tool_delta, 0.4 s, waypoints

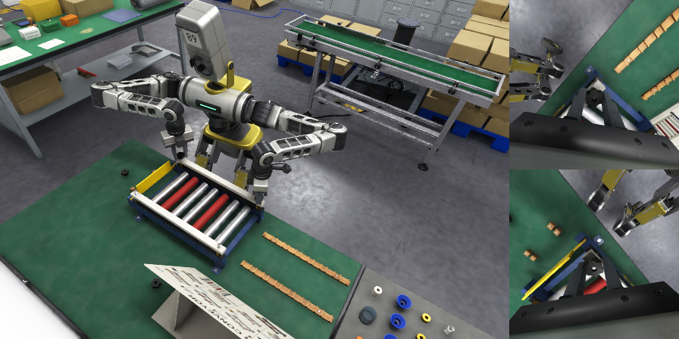R -251 857 914, 1 100 0, 88 -1 47, 30. L 57 855 711, -1 100 1, -6 1 -100, 30. Base. Camera 997, 3 71 70, 100 -5 0

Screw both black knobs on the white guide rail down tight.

R500500499501500612470 L501500500500501612470 B499500500
